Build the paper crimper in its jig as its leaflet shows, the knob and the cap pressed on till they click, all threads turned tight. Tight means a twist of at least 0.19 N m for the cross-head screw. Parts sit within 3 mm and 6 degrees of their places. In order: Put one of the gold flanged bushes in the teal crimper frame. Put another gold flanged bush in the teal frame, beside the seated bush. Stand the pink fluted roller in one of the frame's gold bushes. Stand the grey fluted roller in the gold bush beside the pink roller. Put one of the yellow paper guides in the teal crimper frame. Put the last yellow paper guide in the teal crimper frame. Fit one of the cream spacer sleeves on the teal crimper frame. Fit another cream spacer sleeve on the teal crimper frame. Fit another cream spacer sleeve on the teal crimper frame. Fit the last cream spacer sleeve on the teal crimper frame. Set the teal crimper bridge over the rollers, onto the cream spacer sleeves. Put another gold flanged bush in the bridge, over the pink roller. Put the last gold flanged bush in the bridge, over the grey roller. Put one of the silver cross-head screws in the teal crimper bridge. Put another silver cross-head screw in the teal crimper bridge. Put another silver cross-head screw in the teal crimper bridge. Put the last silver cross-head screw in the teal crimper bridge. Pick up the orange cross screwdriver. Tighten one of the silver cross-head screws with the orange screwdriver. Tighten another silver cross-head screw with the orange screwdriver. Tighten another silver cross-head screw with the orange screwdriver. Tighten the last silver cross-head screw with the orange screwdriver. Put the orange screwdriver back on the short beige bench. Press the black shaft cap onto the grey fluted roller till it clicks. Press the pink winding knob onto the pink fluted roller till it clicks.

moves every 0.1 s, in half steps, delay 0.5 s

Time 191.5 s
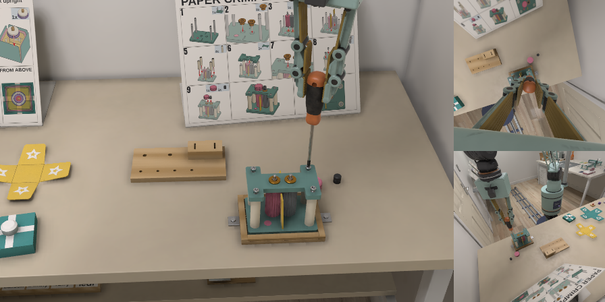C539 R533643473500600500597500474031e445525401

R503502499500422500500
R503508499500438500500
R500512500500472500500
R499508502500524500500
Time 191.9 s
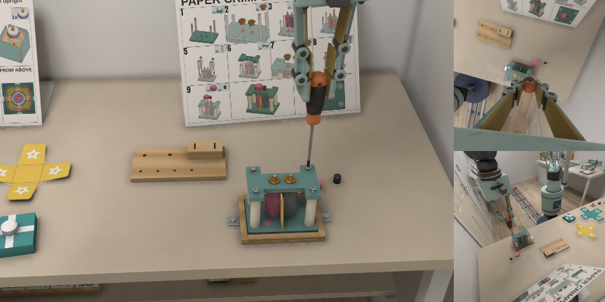C539 R533643473500600500594500535031e446525401

R497506501500566500500
R498506499500584500500
R498506499502586501500
R498506499502586501500
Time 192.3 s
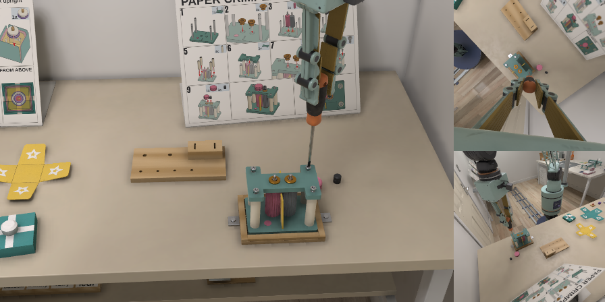C539 R533644473500600500565500576031e446526401

R499506502500586500500
R499506502500586500500
R499506502500586500500
R500506500502586501500
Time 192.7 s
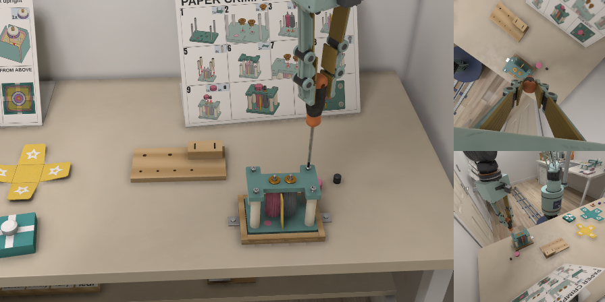C539 R533644473501600499591500541031e446525401

R499506502503586499500
R499506502501586498500
R499506502500586500500
R499506502502586501500
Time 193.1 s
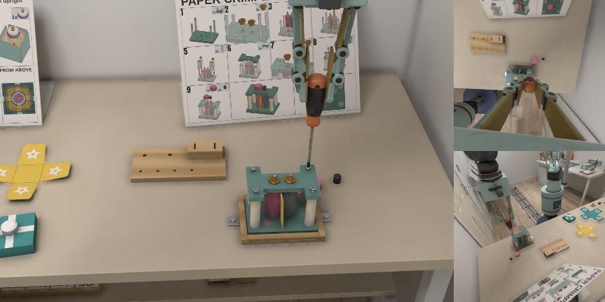C539 R533644473500600499598499482031e446526402

R499506502503586499500
R499506502501586498500
R501506503500586500500
R501506503502586501500
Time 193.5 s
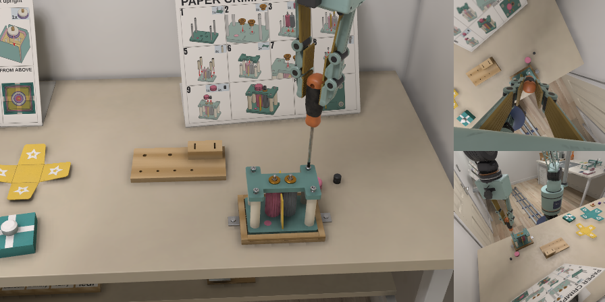C539 R533644473500600499570499429031e446526402

R499506502503586499500
R499506502501586498500
R501506503500586500500
R503506502502586501500
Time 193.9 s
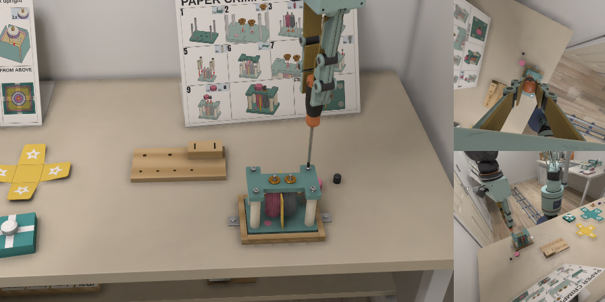C539 R532644474501600499518499402031e446526402

R502506501503586499500
R502506501503586499500
R501506503501586498500
R502506501500586500500
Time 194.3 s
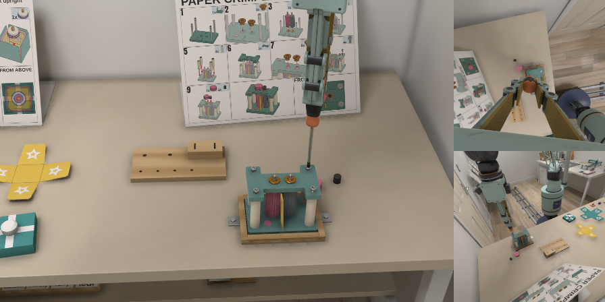C539 R532644474501600499459499409031e446526402

R502506501501586498500
R502506501503586499500
R502508501501586498500
R502508501501586498500
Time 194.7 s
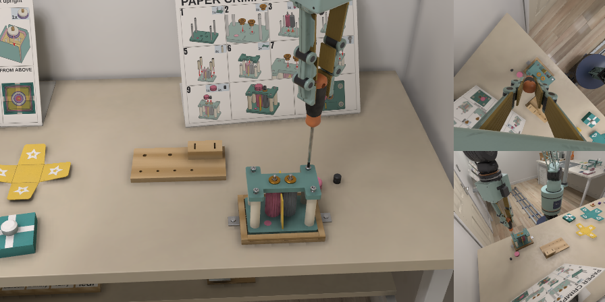C539 R533645474500600499414500448031e446526402

R502508501501586498500
R501508498501580498500
R503508499500550500500
hold
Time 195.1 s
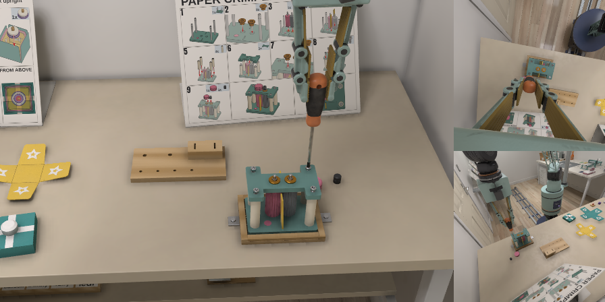C539 R533645474500600499400500506031e446526402

R500508500500504500500
hold
R500506500
R502500501500500500500
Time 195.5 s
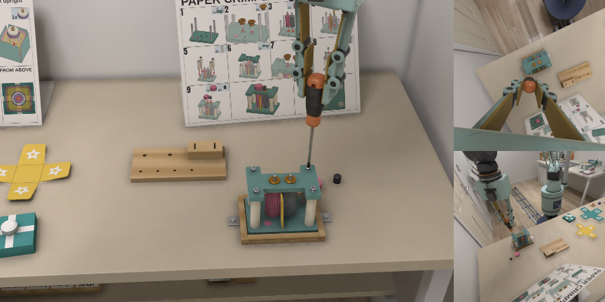C539 R533645474500600499419500559031e446526402

R500494500500492500500
R498494499501462498500
R497496501501432498500
R499500502500418500500
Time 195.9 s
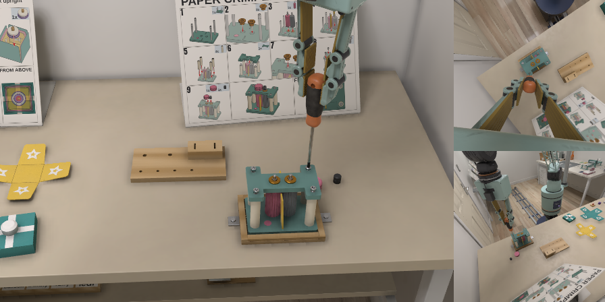C539 R533645474500600500421500561031e446526402

R499500502499416502500
R500498500499416502500
R500498500500414500500
R498500499500414500500
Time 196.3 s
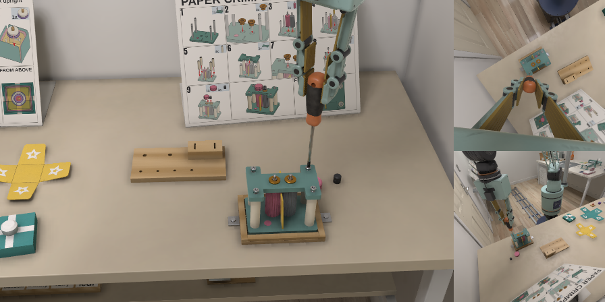C539 R533644474501600500411501546031e446525401

R498500499500414500500
R498500499500416500500
R498498499500416500500
R500500500500416500500
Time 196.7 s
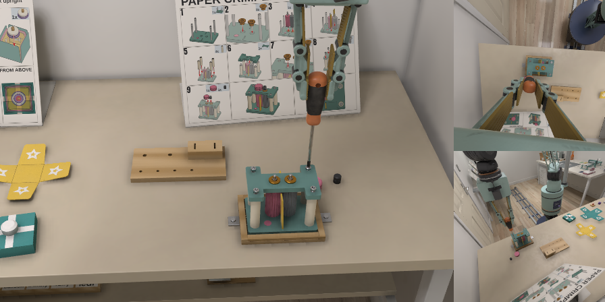C539 R533644474500600500401500487031e446526402

R500500500499414502500
R500500500499414502500
R498500499500416500500
R498500499500416500500
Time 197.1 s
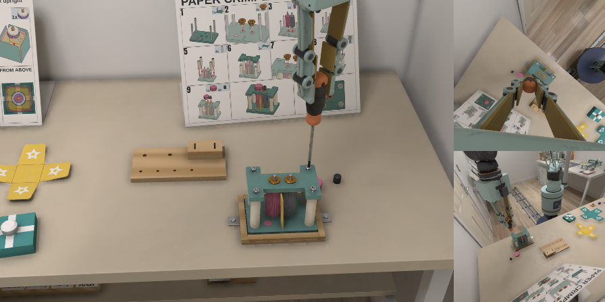C539 R533644474500600500427500432031e445525401

R499500497500414500500
R501500498500414500500
R501498498500416500500
R500498500500416500500
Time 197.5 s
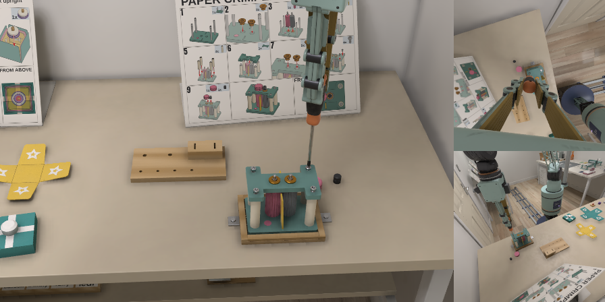C539 R533644474500600500480500402031e446526402

R500500500500416500500
R501500498500416500500
R501500498500414500500
R501500498500414500500
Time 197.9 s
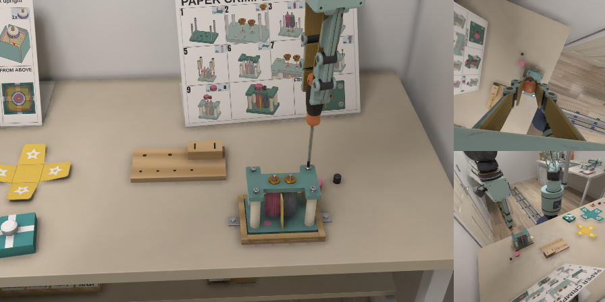C539 R533644473500600500540500408031e445525401

R500500500500414500500
R500500500500416500500
R502498501500416500500
R503498499500414500500
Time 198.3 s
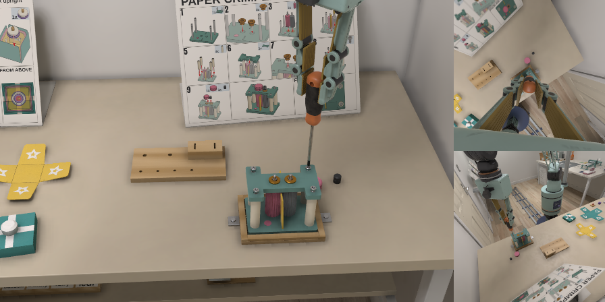C539 R533644473500600500585500447031e446525401

R503500499500414500500
R500500500500416500500
R500504500500424500500
R500508500500440500500
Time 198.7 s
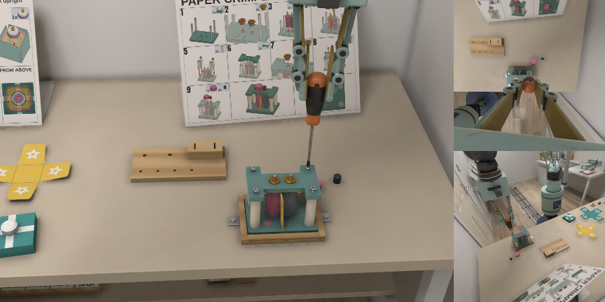C539 R533644473500600500600500506031e446525401

R500512500500476500500
R500508500500530500500
R500508500500570500500
R500508500500584500500
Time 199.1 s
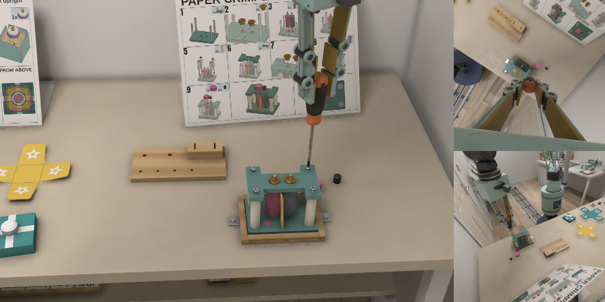C539 R533644473500600500578500562031e446525401

R500508500500586500500
R497508501500586500500
R497508501500586500500
R497508501500586500500
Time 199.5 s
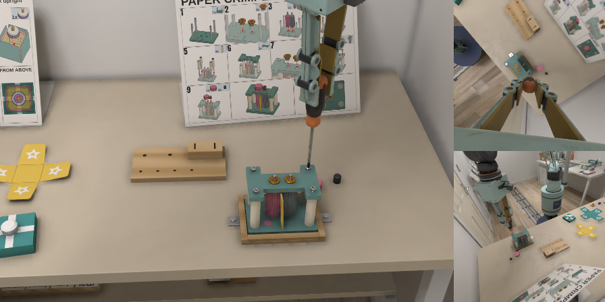C539 R533645473500600500576500565031e446526401

R500508500502586501500
R500508500502586501500
R499508502502586501500
R499508502500586500500
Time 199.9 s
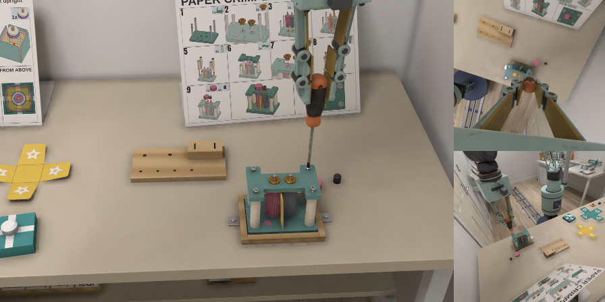C539 R533645473500600499599500510031e446525402

R501508503500586500500
R501508503502586501500
R499508502502586501500
R499508502501586498500
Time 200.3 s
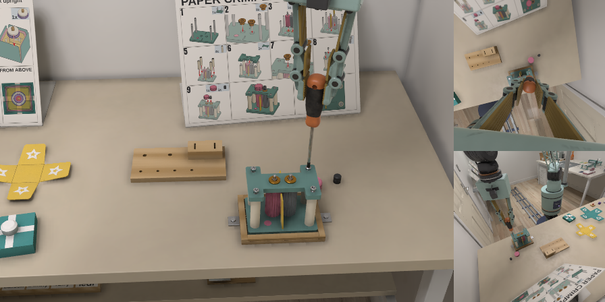C539 R533645473500600500588500452031e446525401

R499508502501586498500
R501508503500588500500
R502508501502588501500
R502508501502586501500
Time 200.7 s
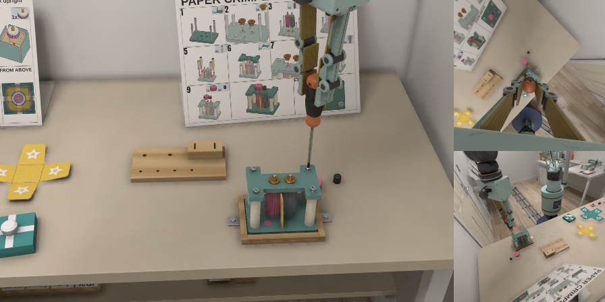C539 R533645473500600499545499411031e446526402

R500508500501586498500
R501508503500586500500
R502508501500586500500
R502508501503586499500
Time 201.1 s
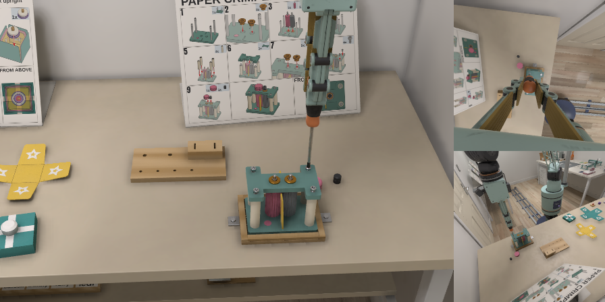C539 R533645474500600499486499401031e446526402

R502508501503586499500
R502508501501586498500
R503508502500586500500
R502508501501586498500
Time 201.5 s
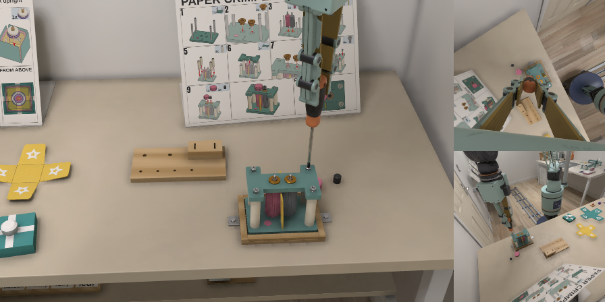C539 R533645474500600499432499427031e446526402

R501508498501586498500
R501508498501586498500
R503508499501586498500
R502508501500576500500
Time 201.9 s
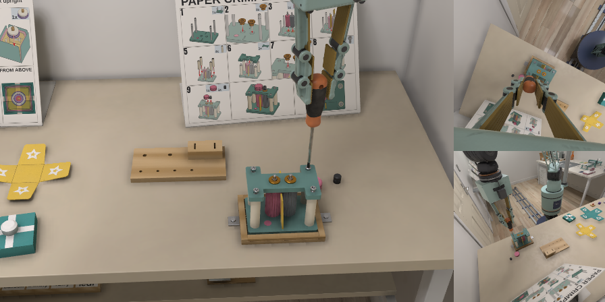C539 R533645474500600499402500478031e446526402

R502508501500546500500
hold
hold
R500502500
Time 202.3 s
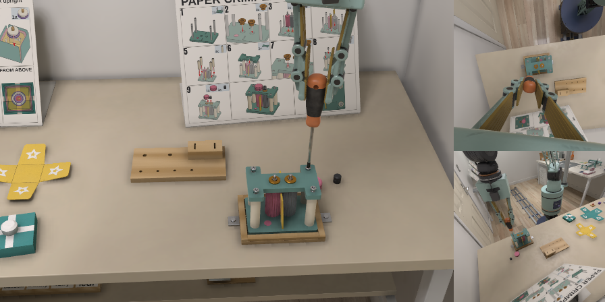C539 R533645474500600500407500537031e446526402

R500496500500496500500
R500494500500468500500
R499494502500436500500
R499498502500418500500
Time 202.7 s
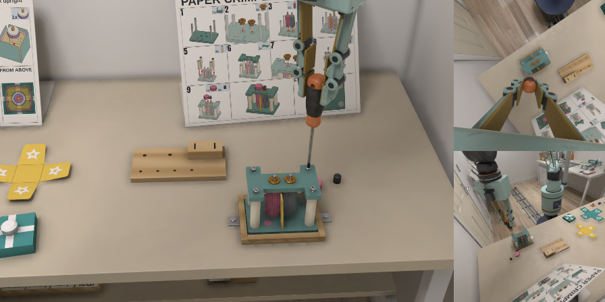C539 R533645474500600500420500561031e446526402

R499500502500414500500
R500500500500414500500
R498500499500416500500
R498500499500416500500
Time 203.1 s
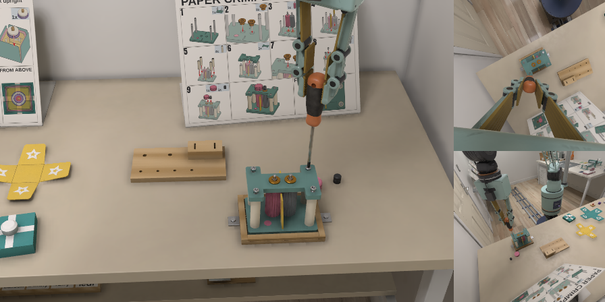C539 R533644474500600500409500541031e446526402

R498500499500416500500
R500500500499414502500
R500500500499414502500
R500500500500414500500
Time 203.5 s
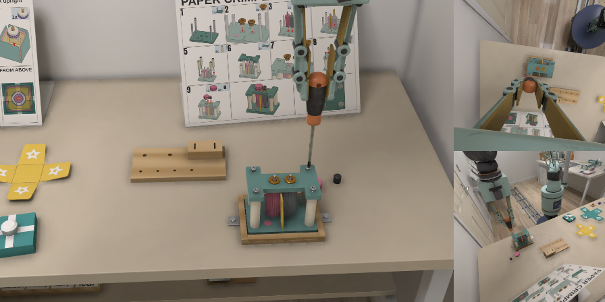C539 R533644474500600500402500481031e446526402

R498498499500416500500
R498498499500416500500
R498500499499414502500
R498500499499414502500
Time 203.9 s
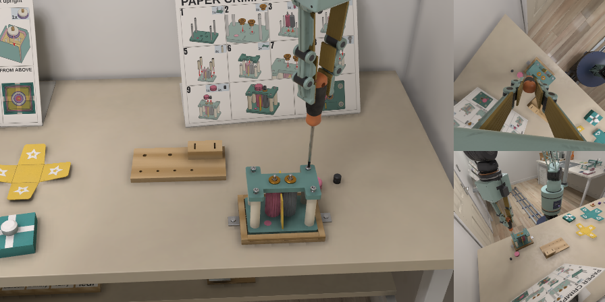C539 R533644474500600499431500428031e446526402

R501500498500414500500
R501500498500416500500
R501500498500416500500
R500500500500416500500
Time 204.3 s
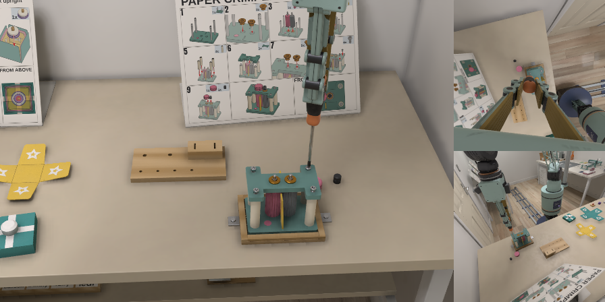C539 R533644474500600499485500401031e446526402

R501500498500414500500
R501500498500414500500
R501498498500414500500
R500498500500416500500
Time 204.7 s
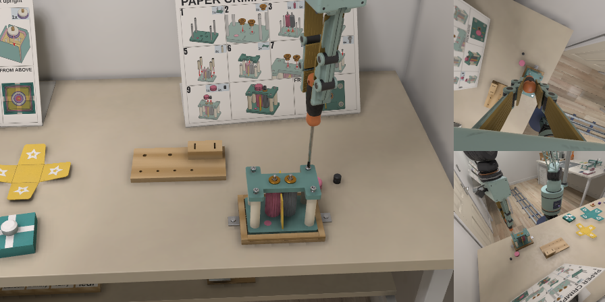C539 R533644473500600499545499411031e446525402

R500500500500416500500
R500500500500414500500
R501500498500414500500
R501498498500414500500
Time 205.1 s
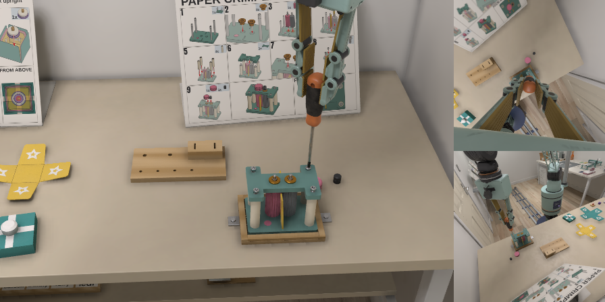C539 R533644473500600500588500453031e446525401

R502500501500416500500
R502500501500416500500
R502502501500422500500
R500508500500438500500
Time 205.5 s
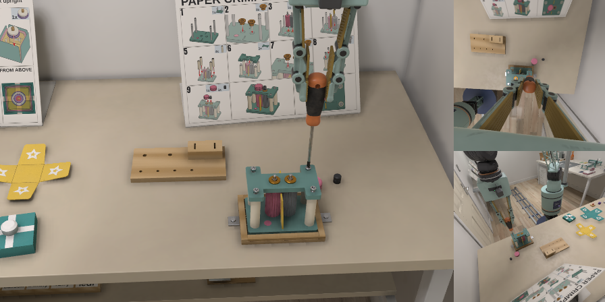C539 R533644473500600500599500513031e446525401

R500512500500472500500
R500510500500524500500
R500508500500566500500
R500508500500584500500
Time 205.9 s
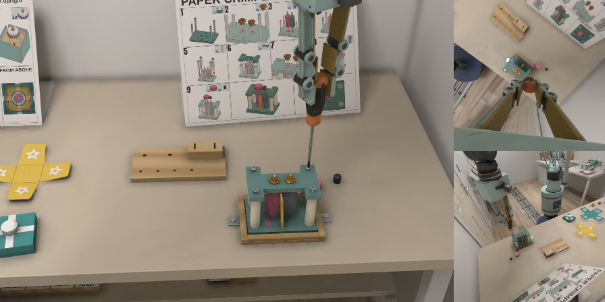C539 R533644473500600500575500566031e446525401

R498508499500586500500
R498508499500586500500
R497508501500586500500
R499508502500586500500
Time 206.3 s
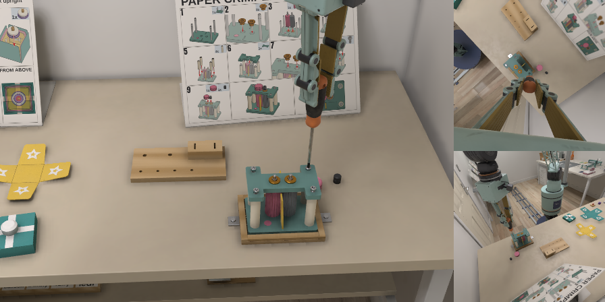C539 R533645473500600500580500560031e446526401

R499508502500586500500
R500508500502586501500
R500508500502586501500
R499508502502586501500
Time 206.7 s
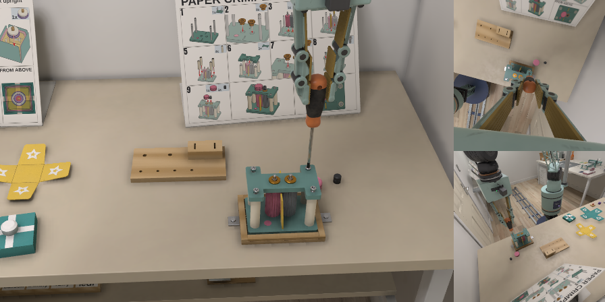C539 R533645473501600500600499504031e446525401

R499508502500586500500
R499508502500588500500
R501508503502586501500
R501508503502586501500
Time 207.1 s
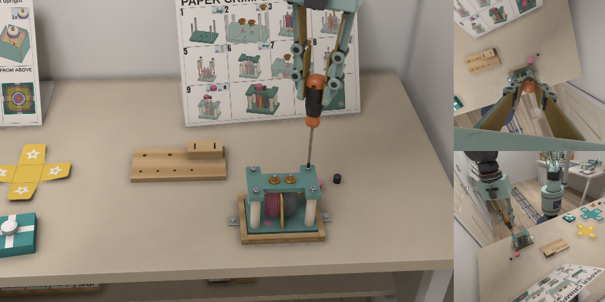C539 R533645473500600500585500447031e446525401

R501508503500586500500
R499508502501586498500
R499508502503586499500
R502508501503586499500
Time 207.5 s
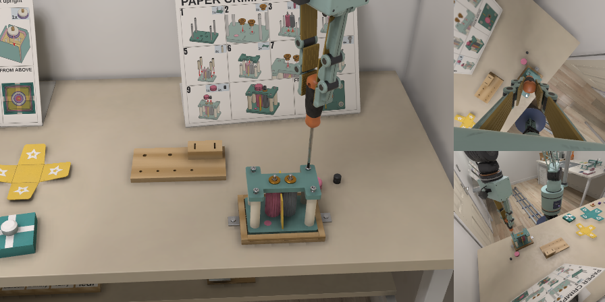C539 R533645473500600499539499408031e446525402

R503508502502586501500
R501508503500586500500
R501508503501586498500
R500508500501586498500
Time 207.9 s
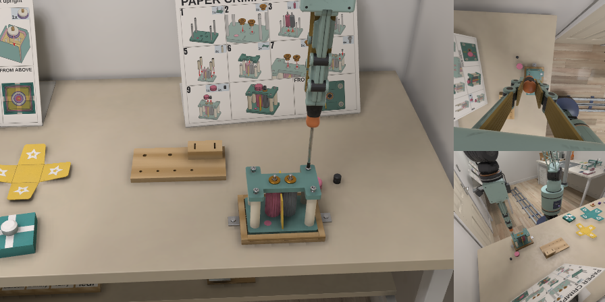C539 R532645474501600499480499402031e446526402

R502508501503586499500
R503508499503586499500
R502508501501586498500
R502508501501586498500
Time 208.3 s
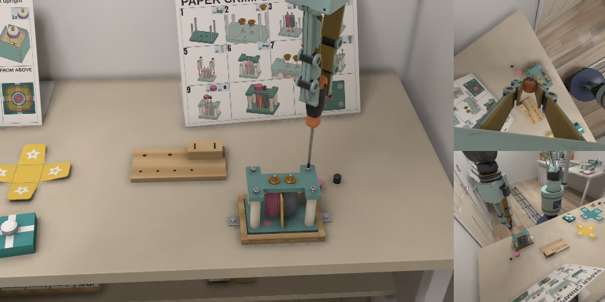C539 R533645474500600499428499431031e446526402

R502508501501586498500
R503508499501586498500
R503508499501586498500
R503508499501580498500
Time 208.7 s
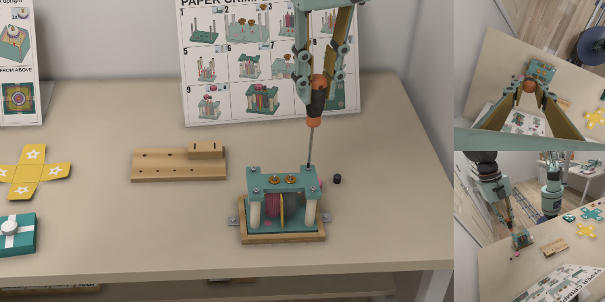C539 R533645474500600499401500484031e446526402

R500508500501550498500
hold
hold
R502508501500504500500
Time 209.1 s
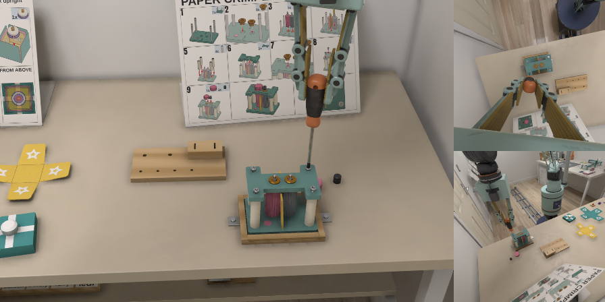C539 R533645474500600499409500542031e446526402

hold
hold
R500502500
R500496500501496498500
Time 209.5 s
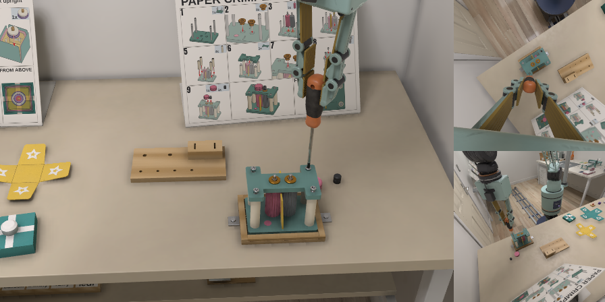C539 R533645474500600500420500560031e446526402

R500496500500466500500
R499496502501434498500
R499498502500416500500
R497498501500414500500
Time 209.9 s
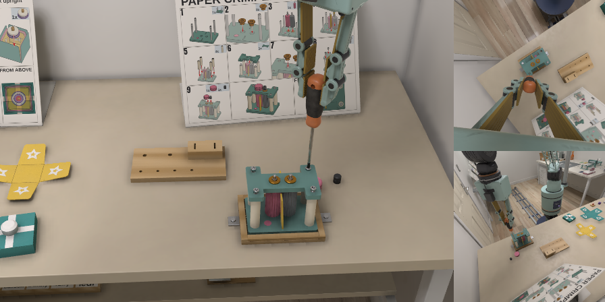C539 R533645474500600500421500561031e447526402

R500500500500414500500
R498500499500414500500
R500500500500414500500
R498500499500414500500
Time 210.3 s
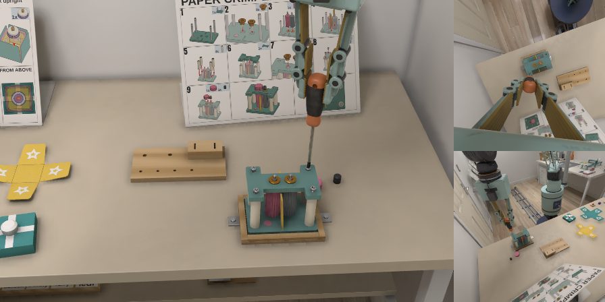C539 R533644474500600500403500526031e446526402

R500500500500414500500
R498500499500414500500
R500500500500412500500
R500500500500412500500
